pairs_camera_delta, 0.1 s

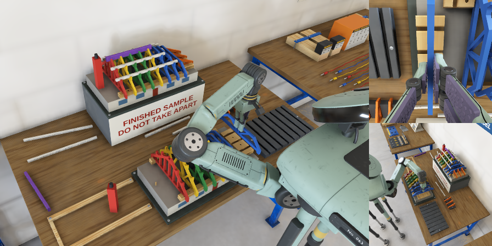R 226 7 1322, -7 73 68, -82 35 -46, 7. Base. Camera 1062, 7 -73 -68

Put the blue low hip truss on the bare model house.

position x=-32 y=+23 z=-7 rotation rx=-0.4 ry=-0.1 rz=+0.0 grip=-7 | base forward=+0 left=+0 turn_left=+0.0
